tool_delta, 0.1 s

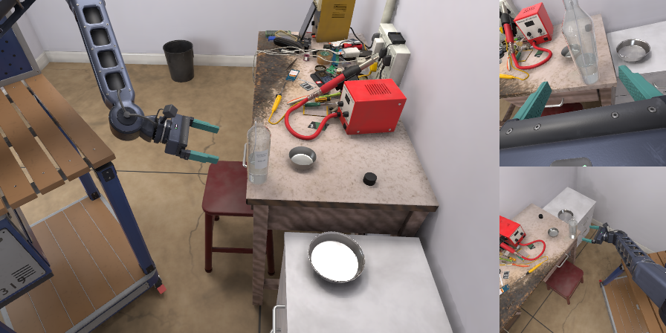R -96 585 667, 93 37 6, 6 1 -100, 110. Camera 1480, 0 71 70, 100 0 0

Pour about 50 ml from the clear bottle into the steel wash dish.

R492504521501504498500
